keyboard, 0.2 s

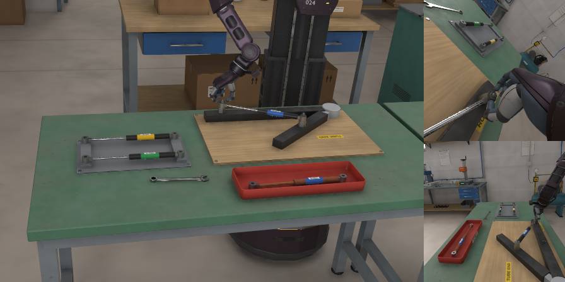R 83 776 1700, 0 100 1, -95 1 -31, 14, tips 14 20 91, 14 57 91, 5 36 60, -8 33 52, -18 32 47. Base. Camera 843, 3 48 88, 100 -6 0

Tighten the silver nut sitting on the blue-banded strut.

> a1 s1 q25 x1 middle 0 0 1 ring 0 0 1 little 0 0 1
